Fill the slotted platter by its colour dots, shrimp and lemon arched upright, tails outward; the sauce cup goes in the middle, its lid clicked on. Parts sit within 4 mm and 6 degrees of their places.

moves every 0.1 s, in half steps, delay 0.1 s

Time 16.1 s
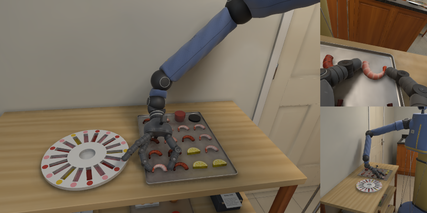C530 R509638390509543410403484482093t500465676i515625656m485536678e584519486

hold
hold
Rt500505500m500502499
Rt500505501m500494500
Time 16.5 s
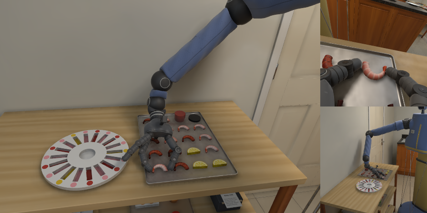C530 R509638390509542410403484483093t500465676i515625656m485537679e584519486

Rt500505501m500494499
Rt500505500
R502498498t500507500m500493499
Rt500507499
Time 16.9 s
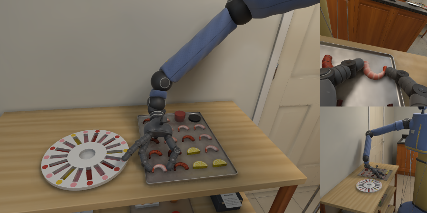C530 R509638390509542410403484483087t500471677i515625656m485536678e584519486

hold
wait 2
R500494496
R500486498502498500500
R494470500506488500500
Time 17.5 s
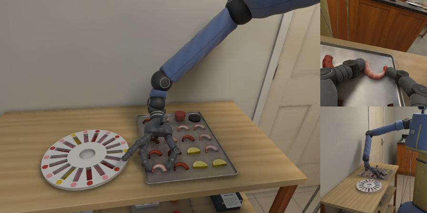C530 R509637390509542410403484483085t500472677i515625656m485535679e584518487

R486456502510476502500
R474452506516458506500e384432463
R466458508520444510500e351430436
R462462508522438510500e341438416
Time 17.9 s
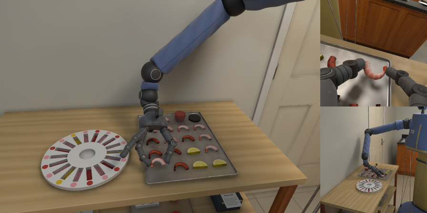C530 R506630392526551418410483461085t500472677i515625656m485535679e564506480

R462468510524434512500e347444400
R464474510524432516500e359456396
R466476508522430518500e369448390
R466482510518424522500
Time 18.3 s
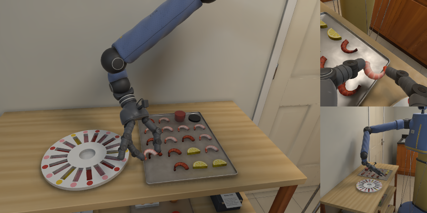C530 R499625396549564441434483426085t500472677i515625656m485535679e543498467

R460484511518418526500
R458488513516412532500
R456490515510404538500
R454490519501396542500e465424450
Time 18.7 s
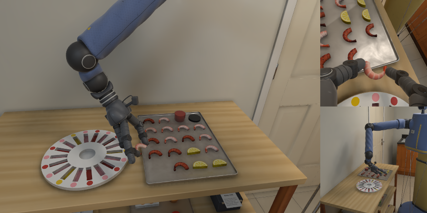C530 R490623400556582488499486401085t500472677i515625656m485535679e519477442

R454490521493396542500e496442492
R456490525485396540500e522456526
R456492527478398536500e537458546
R456492525474404530500e545460555
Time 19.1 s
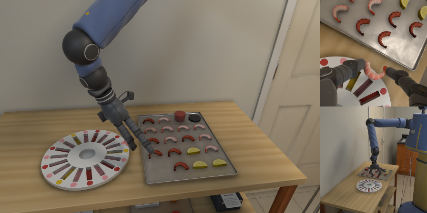C530 R479622407527595514571490431085t500472677i515625656m485535679e522466445

R458492523470412524500e547468555
R460496521468414518500e547478553
R460502521468418514500e539488543
R460508523466420508500e524502526
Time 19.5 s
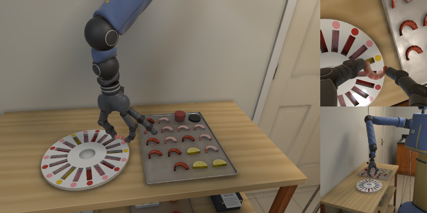C530 R470621412508600505598493484085t500472677i515625656m485535679e529460453

R460514523466420502500
R458520525466420498500
R460524521468426496500
R472520512478448496500e468544470
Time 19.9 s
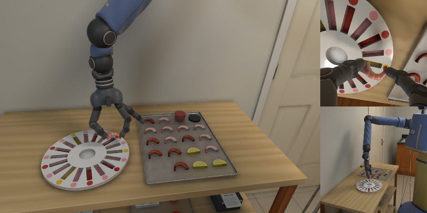C530 R461625417510598484590498543085t500472677i515625656m485535679e529462454

R486510504488472498500e484544486
R498504500496488500500
hold
R502496498
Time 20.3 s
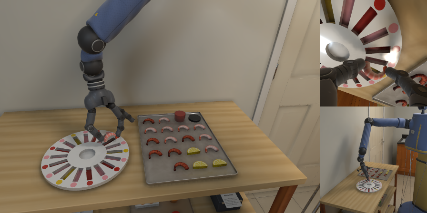C530 R457628419518596477575502566085t500472677i515625656m485535679e526468450

hold
R500500496
R504508494e500520504
R510514492e504532508
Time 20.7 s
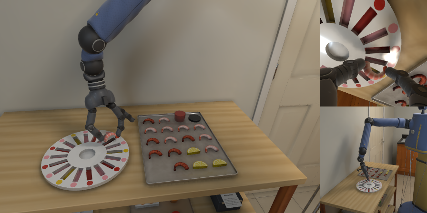C530 R457629419517596477575502566085t500472677i515625656m485535679e526469451

R514520490e510546518
R512520492500500502500e514548516
R510514494e508534512
R504506494e502524504
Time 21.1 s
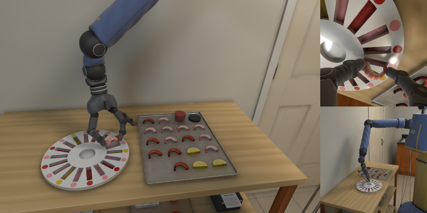C530 R460633418517596477575503566085t500472677i515625656m485535679e528475454

Re498518500
hold
hold
hold
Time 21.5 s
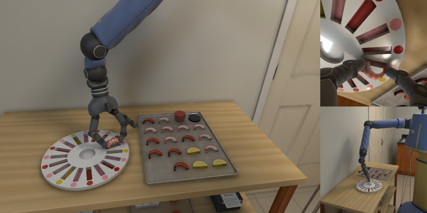C530 R460634417517596477575503566085t500472677i515625656m485535679e529477455

Rt500494500m500502499
Rt500495500m500503499
Rt500495499
Rt500494500
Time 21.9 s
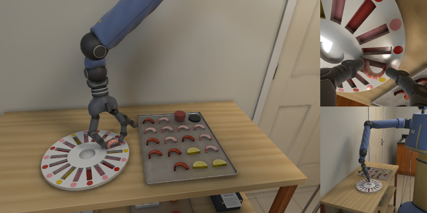C530 R460634417517596477575503566090t500468677i515625656m485536678e529477455

Rt500494500m500499500
Rt500497500
hold
Rt500501499
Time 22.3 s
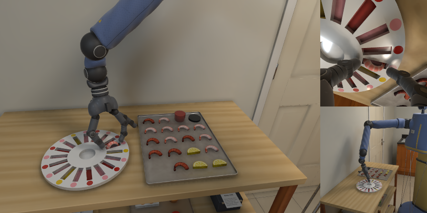C530 R460634417517596477575503566094t500465675i515625656m485537678e529477455

Rt500501499
Rt500501499
hold
Rt500501500
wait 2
R502500498e500522504
Re504526506
R502502498e502526504
Re496518500
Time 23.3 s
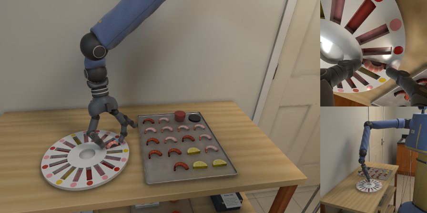C530 R460634418517596477575503566093t500465675i515625656m485537678e530480456

hold
hold
hold
R504486494502502500500t500501499e506512506
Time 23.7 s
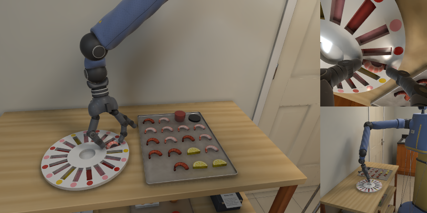C530 R460635417516596477575503566093t500465675i515625656m485537678e530481457

R508472494504510502500e522514526
R522458490512530504500t500500499e543502545
R536452486520550506500t500499500e555492553
R544458481526564506500t500498501e547500547
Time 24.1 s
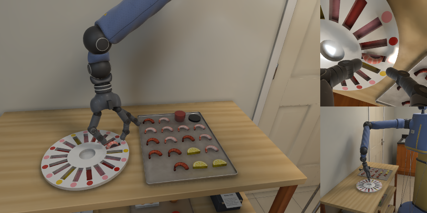C530 R463629416511598481585501553092t500466674i515625656m485537678e536481463

R548470477530570502500
R546480475530572500500
R542484477530572496500
R544490477530574492500
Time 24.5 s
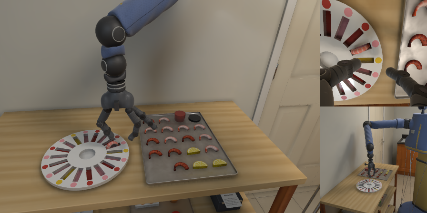C530 R474622412504600501600496496094t500464675i515625656m485537678e543481468

R546494477530576486500
R548496477528578480500e443518445
R550498477526580476500e435500435
R552500477524586470500e425470421
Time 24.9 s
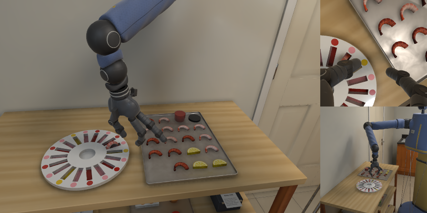C530 R485622408521597515580492440094t500464675i515625656m485537678e533482459

R554500477522592464500
R552498479517594460500e453490445
R558502483509594458500e474496470
R554494487503596458500e510524512
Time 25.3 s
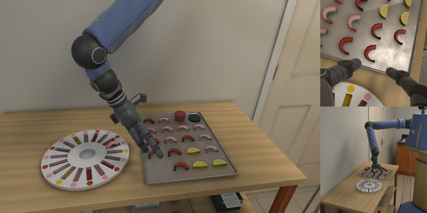C530 R496622404549587504530488405094t500464675i515625656m485537678e525480450

R556498487495594460500e545556553
R554502489488586466500e573574579
R550502489484578470500e597580589
R548506489480572474500e615584591
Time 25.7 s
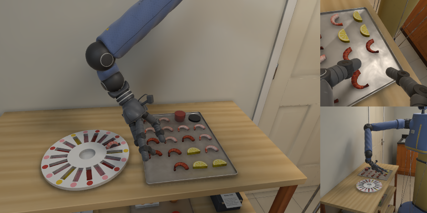C530 R509622400559569459455486412094t500464675i515625656m485536678e540492465

R542508487478564480500
R542508489478562484500
R542512489478560486500
R540516491478558488500
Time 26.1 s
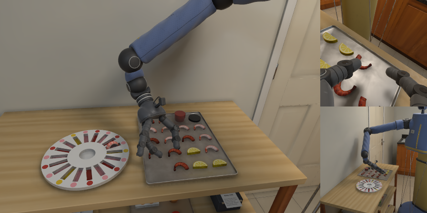C530 R517624396541555427420484443094t500464675i515625656m485536678e570509482

R540518491476558490500e663562554
R540520493476556494500e655540546
R534526492478550496500e644548528
R526530492482542498500e620552514
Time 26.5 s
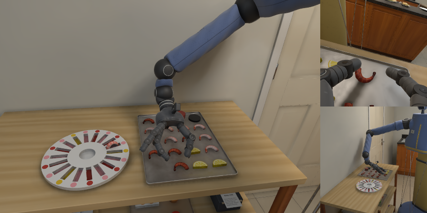C530 R525629394512540409403484480094t500464675i515625656m485536678e601520491

R514526496490524500500e572542501
R504516498496510502500e530528496
R500508498e510516496
hold
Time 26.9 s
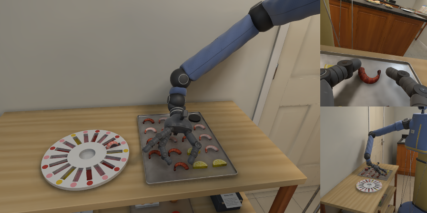C530 R526633394503536407402484491094t500464675i515625656m485536678e611527491

hold
hold
R506482498
R512466500500498500500
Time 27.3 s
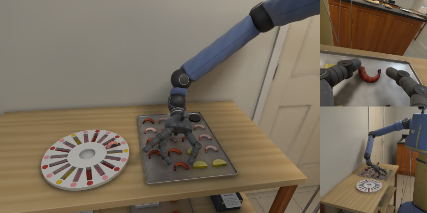C530 R527633394502536407402484491094t500464675i515625656m485536678e611527491

R532452504502496500500
R558448507504494500500
R584460511506490500500
R602480515506488500500
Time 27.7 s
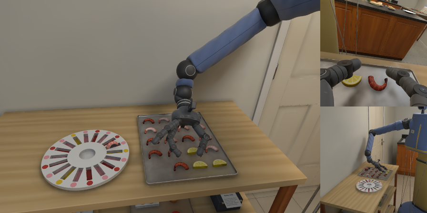C530 R536624395505538408402484488094t500464675i515625656m485536678e619521494

R606504515504488500500e540468513
R598522513504488500500
R574536511504490500500
R550544507502492500500
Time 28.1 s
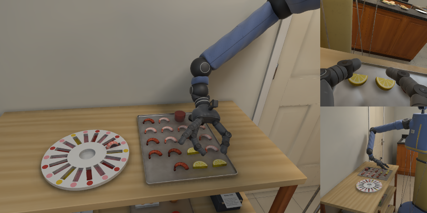C530 R557626399512542410403484480094t500464675i515625656m485536678e629514497

R524536500
R508522498
R502508498502498500500
hold
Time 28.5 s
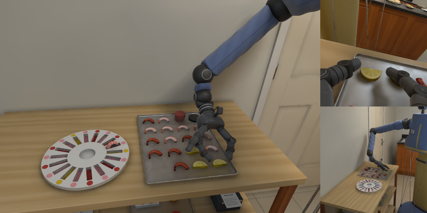C530 R562633400514542410404484477094t500464675i515625656m485536678e629516497

hold
hold
hold
R502502494
R502504492
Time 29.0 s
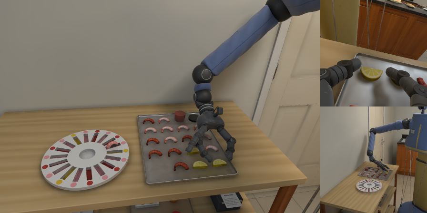C530 R562633400515542411404484477094t500464675i515625656m485536678e628516497

R502506494
R502508496
R502510496
R500510496
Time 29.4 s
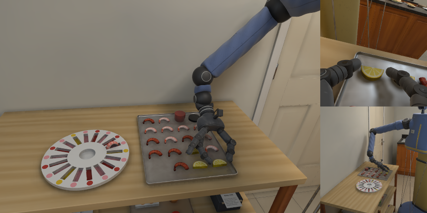C530 R562636399515542411404484477094t500464675i515625656m485536678e628518496

R496506496
R494504496
R492504496
R494504496
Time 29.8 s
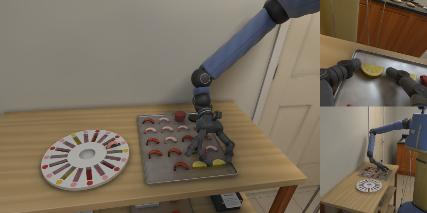C530 R561637399515542411404484477094t500464675i515625656m485536678e626519496

hold
hold
Rt500506500
Rt500505501m500496501
Rt500505501
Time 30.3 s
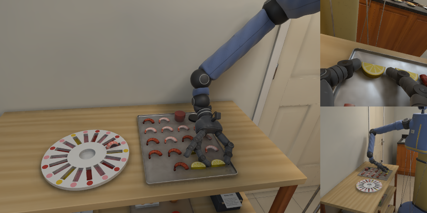C530 R561638399515542411404484477093t500465675i515625656m485536678e626519495

Rt500505500
Rt500506499m500494499
R500500496502500498500m500493498
hold
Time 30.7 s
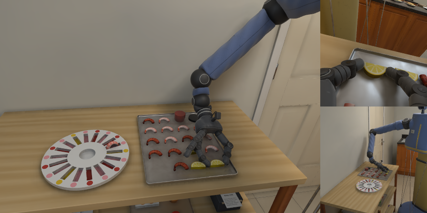C530 R561638399515542411404484477088t500470676i515625656m485536679e626519495

hold
R502500498
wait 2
R502496498
R500488498502498500500
R486468498506488502500
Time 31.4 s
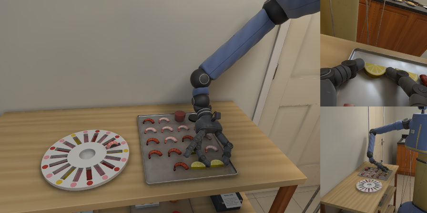C530 R561637399515543411404484476087t500470676i515625656m485535678e626519496

R472452498510476504500
R450452497516460506500
R436458499522446510500
R428460501524438512500
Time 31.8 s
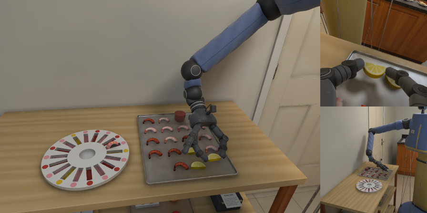C530 R555630399527549417410483460087t500470676i515625656m485535678e613514496

R428466499524434516500
R432476499522434518500
R434480499520434520500
R430484499518430524500e343440424
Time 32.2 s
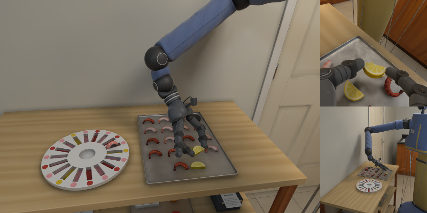C530 R540624401552566445439484422087t500470676i515625656m485535678e577504487

R422488499518424530500e355434418
R414490501514418534500e373432416
R404490503507408540500e393430421
R398490505501400546500e421432437
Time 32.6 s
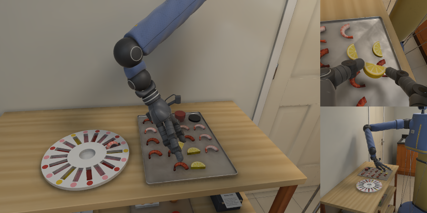C530 R524622403555582484492486401087t500470676i515625656m485535678e547491471

R396490507493398548500e456436463
R400490509485400544500
R408492511480408538500
R416494511476416532500
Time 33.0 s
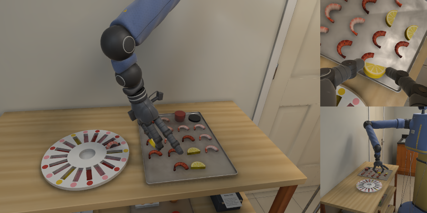C530 R498621406523597511570491429087t500470676i515625656m485535678e538476464

R420500511474422526500e544502539
R420506511472424520500e540514535
R422510511470426516500e532514528
R422514509468428512500e512512512
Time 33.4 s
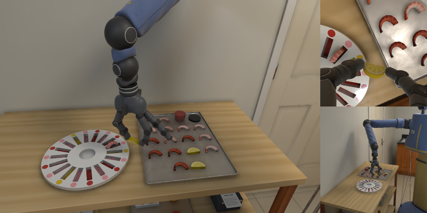C530 R480622409505600498598495481087t500470676i515625656m485535678e544476470

R422522511466428508500
R434524509470438506500
R456518505480460506500
R478510500490480504500
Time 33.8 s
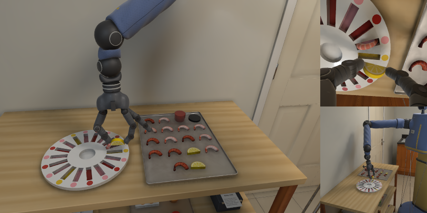C530 R465627411507597478596500529087t500470676i515625656m485535678e541480467

hold
hold
hold
R500498498
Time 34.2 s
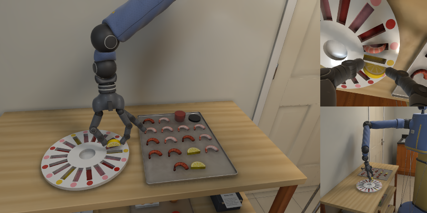C530 R464628411507597476594502534087t500470676i515625656m485535678e541480467

hold
hold
R500498498
R500498498
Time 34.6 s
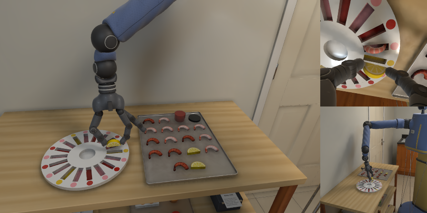C530 R463628411507597476594502534087t500470676i515625656m485535678e541480467

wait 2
R502506496500498502500
R504514496
R506520496500500504500
R506520494498500504500
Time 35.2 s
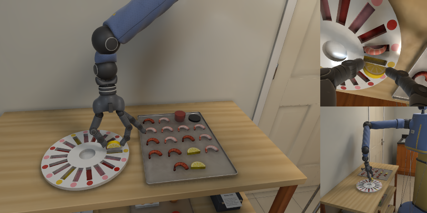C530 R464630411506597476594503534087t500470676i515625656m485535678e541482467

R506514494
R502506496500500502500
hold
R502498496
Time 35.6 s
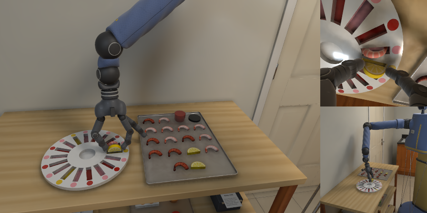C530 R464634411504597475594505534087t500470676i515625656m485535678e542485467

hold
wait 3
R502496498
hold
hold
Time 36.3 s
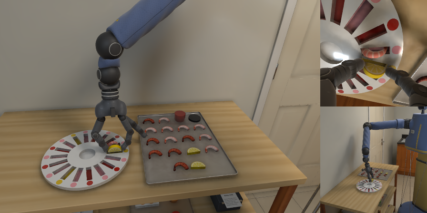C530 R465634411504597475594505534087t500470676i515625656m485535678e542484468

hold
Rt500494500m500503500
Rm500505500
hold
Rt500494500m500501500
